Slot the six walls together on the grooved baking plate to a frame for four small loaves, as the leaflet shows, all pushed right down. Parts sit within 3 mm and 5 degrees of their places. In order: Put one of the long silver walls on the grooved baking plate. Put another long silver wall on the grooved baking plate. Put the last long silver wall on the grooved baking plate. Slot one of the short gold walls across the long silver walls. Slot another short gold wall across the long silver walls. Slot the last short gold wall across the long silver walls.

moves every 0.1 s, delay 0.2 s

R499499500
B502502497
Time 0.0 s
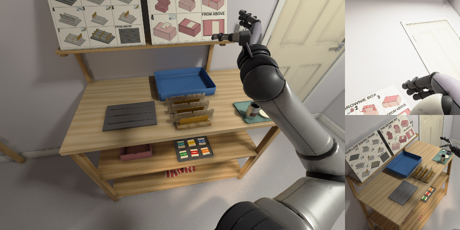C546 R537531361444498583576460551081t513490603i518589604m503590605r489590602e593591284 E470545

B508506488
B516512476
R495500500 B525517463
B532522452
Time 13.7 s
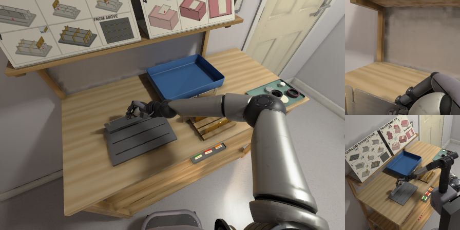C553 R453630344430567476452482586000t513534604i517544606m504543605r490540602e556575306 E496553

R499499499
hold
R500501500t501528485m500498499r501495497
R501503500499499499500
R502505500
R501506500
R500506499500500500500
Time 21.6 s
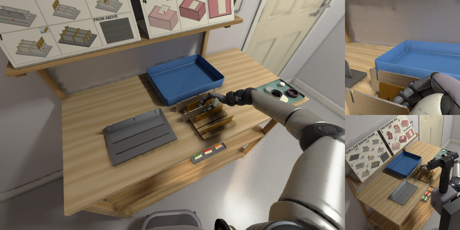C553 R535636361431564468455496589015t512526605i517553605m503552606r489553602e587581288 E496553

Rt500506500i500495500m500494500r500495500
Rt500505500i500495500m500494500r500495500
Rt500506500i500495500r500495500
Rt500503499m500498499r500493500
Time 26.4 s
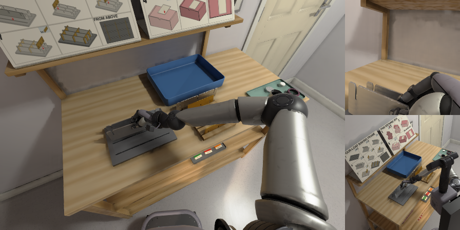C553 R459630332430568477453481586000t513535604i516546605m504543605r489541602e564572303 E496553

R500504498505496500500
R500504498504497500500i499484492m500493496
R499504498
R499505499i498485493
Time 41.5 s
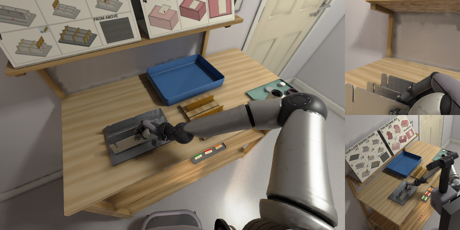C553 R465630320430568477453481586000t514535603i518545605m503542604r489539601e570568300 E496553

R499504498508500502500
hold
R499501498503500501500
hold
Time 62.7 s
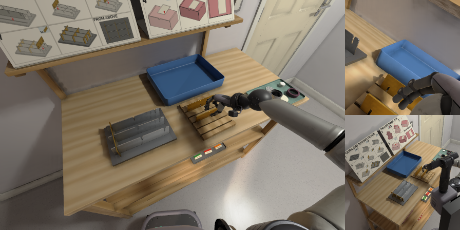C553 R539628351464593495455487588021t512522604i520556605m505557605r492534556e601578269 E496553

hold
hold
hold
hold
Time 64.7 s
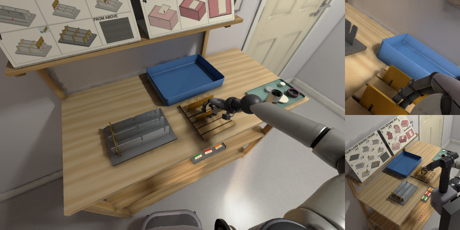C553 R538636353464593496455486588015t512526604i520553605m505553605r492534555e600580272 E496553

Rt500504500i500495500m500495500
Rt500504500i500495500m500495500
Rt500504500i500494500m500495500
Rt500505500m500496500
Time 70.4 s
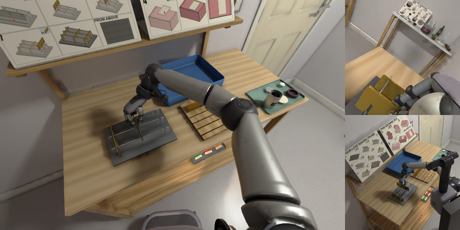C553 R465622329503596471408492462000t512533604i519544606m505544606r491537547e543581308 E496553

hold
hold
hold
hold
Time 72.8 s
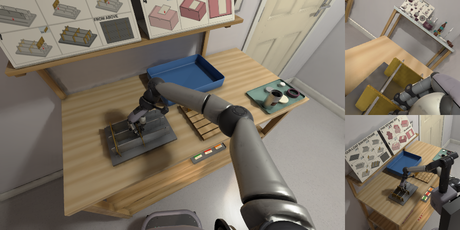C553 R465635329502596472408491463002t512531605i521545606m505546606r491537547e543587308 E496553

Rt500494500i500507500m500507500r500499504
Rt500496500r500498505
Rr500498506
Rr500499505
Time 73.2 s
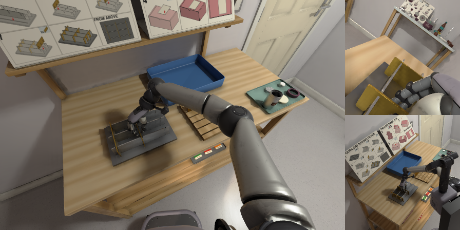C553 R465635329502596472408491463013t512526605i520551606m505552606r491535550e543587307 E496553

hold
Ri499500500
hold
hold
hold
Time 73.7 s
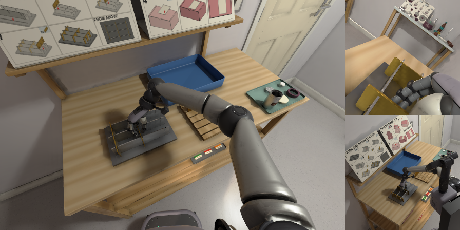C553 R465635329502596472408491463015t512526605i520553606m505553606r491534555e543587307 E496553

hold
R500499498
hold
hold
R500500499
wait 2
R500485499
R501472501500501500500i500501500
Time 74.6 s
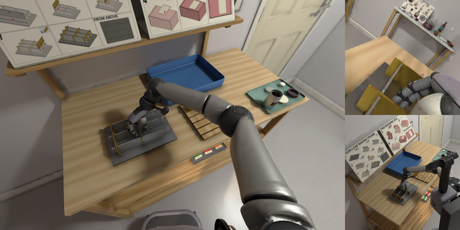C553 R465635328502596472408491463015t512526605i520553606m505553606r491534555e543587307 E496553

R506465511500506500500
R514468523499512500500t500499500
R522478535499519501500
R527486541499522501500i500501500m500501500e520498497
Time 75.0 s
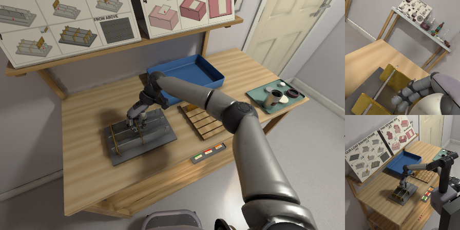C553 R467626332501596472406491468015t512525605i520553606m505553606r491534555e545582308 E496553

R531492541499524502500e524501496
R533495538499525502500t500499500
R535497535499525501500
R536497531500525501500i500501500m500501500
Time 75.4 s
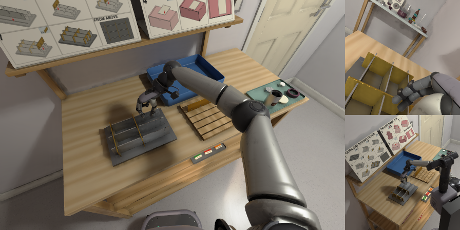C553 R477622345491595471401489494017t512525605i520554606m505554606r491534555e553581307 E496553

R537497528500525501500
R538497524500525501500t500499500
R540498520499525501500
R542499516499525501500i500501500m500501500e537499483
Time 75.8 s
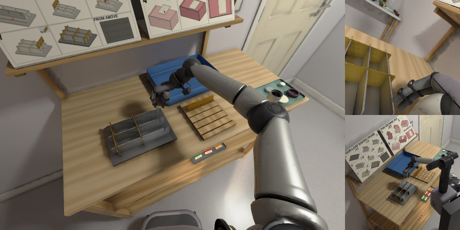C553 R489621355482595475403488523019t512524605i520555606m505555606r491534555e563580304 E496553

R543500512499525502500e539500479
R544501508499525502500e539501477
R545501504499524502500
R547502501499524501500
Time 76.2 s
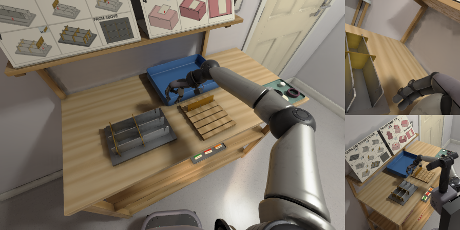C553 R503622361473594480415487550020t512523605i520556606m505556606r491534555e576580297 E496553

R549501496499525501500
R550502493499525501500
R551503489499525501500
R549505489499524501500
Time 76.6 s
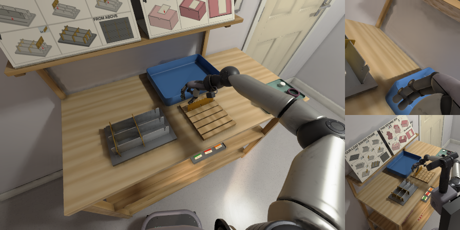C553 R520622361467594487433486573020t512523605i520556606m505556606r491534555e589577287 E496553

R533509503500519501500
R513513520500514501500e497505503
R496514531e484509520
R488513531
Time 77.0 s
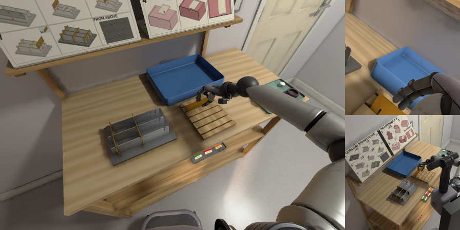C553 R532625362464593495453486587020t512523605i520556606m505556606r491534555e595576280 E496553

R490508521
hold
hold
hold
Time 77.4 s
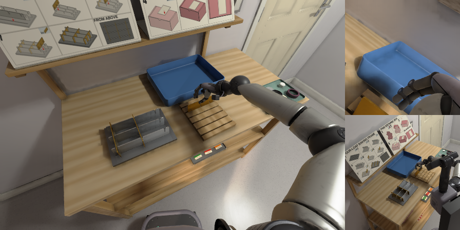C553 R530629369463593496455486588020t512523605i520556606m505556606r491534555e590580285 E496553

hold
R499507499
R500515498t501501500i500499500m500499500
R501521496
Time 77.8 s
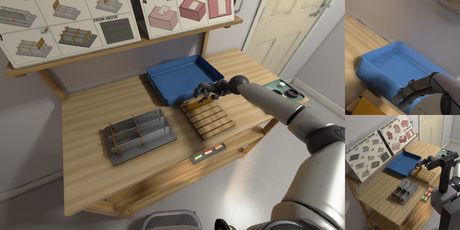C553 R529629370464593496455486588020t512523605i520556606m505556606r491534555e590580286 E496553

R502520496
R501514496
hold
R499502498
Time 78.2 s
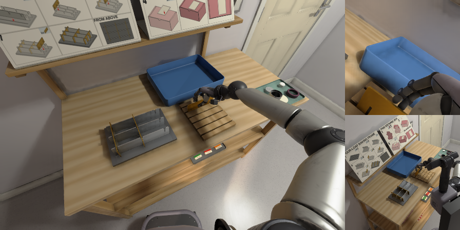C553 R530636369463593496455486588019t513524605i520555606m505555606r491534555e589582286 E496553

Rt500505500i500495500m500495500
Rt500506500i500494500m500494500
Rt500506499i500493499m500494499
Rt500506499i500493499m500493499
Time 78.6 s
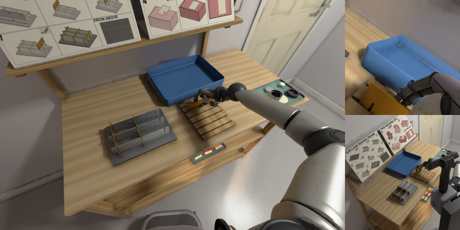C553 R530637368464593496455486588012t513527605i520552606m505551606r491534555e590582286 E496553

Rt500505500i500494500m500494500
Rm500495500
Rt500500499i500499500m500499500
Rt500506497i499497498m500497498
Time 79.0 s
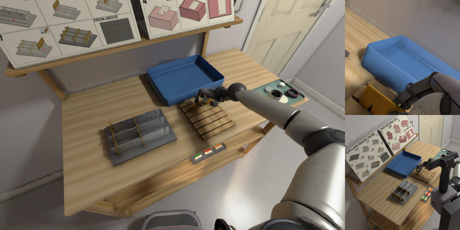C553 R530636368463593496455486588001t513532605i520546606m505545606r491534555e590582286 E496553

Rt501513494i499494497m499495496r500500498
Rt502517494i498493497m499493496
Rt502515494r500500498
Ri498493497r500500498
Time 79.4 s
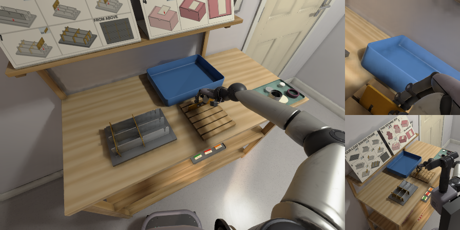C553 R530637368464593496455486588000t513533604i520545605m505544605r491534553e590582285 E496553

Rr500500498
R499493499499501499500r500500498
R499483499r500500498
R502472495499500499500
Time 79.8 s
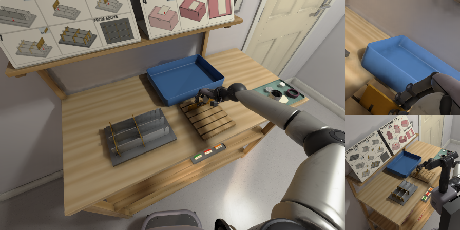C553 R530636368464593496455486588000t513534604i519545605m505544605r491534551e590582285 E496553

R506465487r500501498
R512463475499500500500
R517465463
R515470461500496500500r500501498
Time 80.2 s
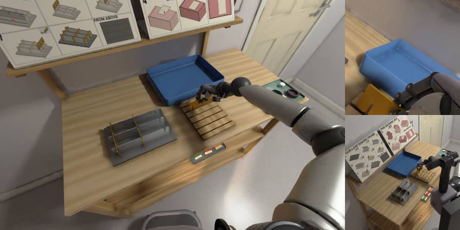C553 R532627365464593495455487589000t513534604i519545605m505544605r491535549e593577282 E496553

R505476469500489500500e514499479
R494482481500482500500
R485489493500478499500
R480493500501477500500
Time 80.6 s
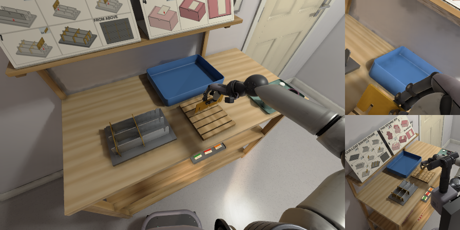C553 R535617355465593492447487584000t513534604i519545605m505544605r491536547e598575274 E496553

R477495502501476500500
R477496502501476500500
R476495501501476500500
R476496500501477500500
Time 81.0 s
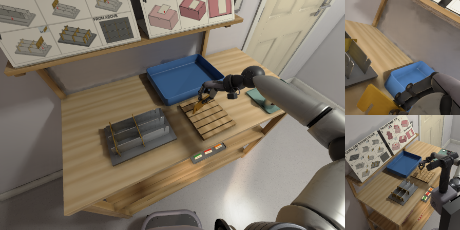C553 R529615354469594484426487566000t513534604i519545605m505544605r491536547e593575281 E496553

R475495500501477500500
R475496498501477499500
R475496497501477499500t501513495i499492497
R474497496501477499500
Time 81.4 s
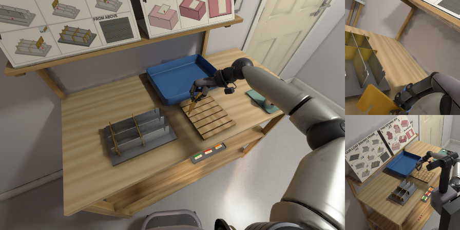C553 R521614354474594477411486544000t513534604i519545605m505544605r491536547e586576290 E496553

R473497495501477500500
R472497494501476500500
R471497493501476500500
R470498491501476499500
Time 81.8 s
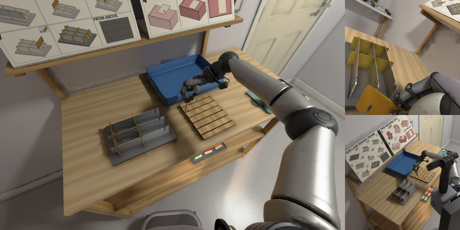C553 R513613353482594472403487518000t513534604i520544605m505544605r491536547e576576297 E496553

R469498489501477499500
R468499485501477499500
R467499483501477500500
R465499479501477500500
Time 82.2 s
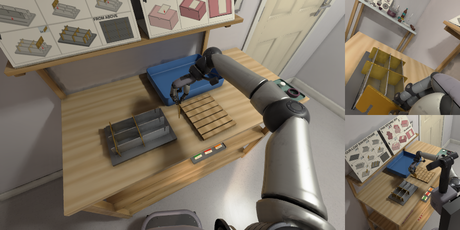C553 R503613350491595469401487491000t513534604i520544605m505544605r491536547e565575303 E496553

R462500475501478500500
R465504476501481499500
R474511480500486499500
R485514488500492500500
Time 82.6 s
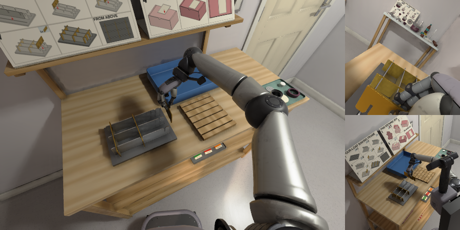C553 R492614342499595468407488466000t513534604i520544605m505544605r491536547e555575307 E496553

R493510493
Re498510500
R499500498e500510500
Re500508500
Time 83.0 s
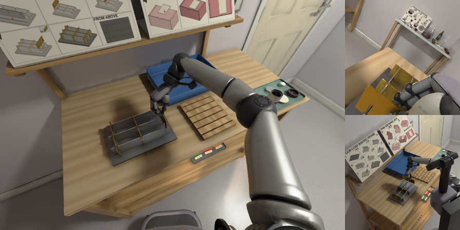C553 R488617340501595468410487459000t513534604i520544605m505544605r491536547e552577307 E496553

hold
hold
hold
R498504499500502499500
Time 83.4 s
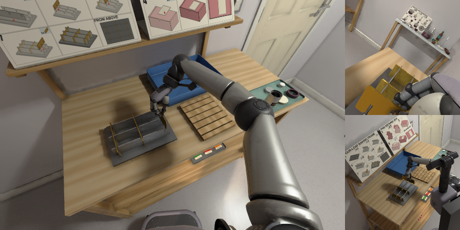C553 R488619340501595468410487459000t513534604i520544605m505544605r491536547e552580307 E496553

R498508499499503498500
R498513499
R499515499
R499515499
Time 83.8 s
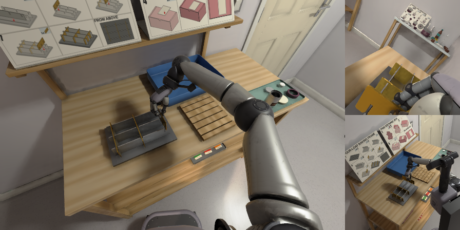C553 R488621340502594467408488461000t513534604i520544605m505544605r491536547e552581307 E496553

R499514499
R499509499
hold
hold
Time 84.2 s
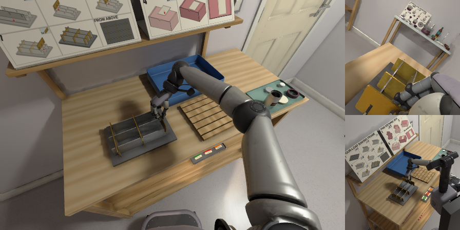C553 R488626340502594467408489462000t513534604i520544605m505544605r491536547e551583307 E496553

hold
R499504498500501501500
R500508498500501502500
R500513498
R500515499
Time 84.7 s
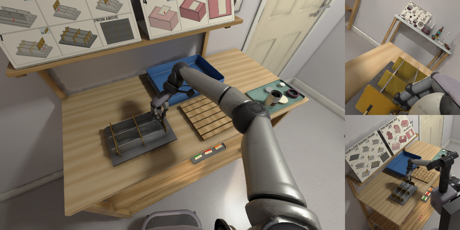C553 R488627339501594467408488462000t513534604i520544605m505544605r491536547e552583307 E496553

R499516499
R499515499
R499514499
R499512498
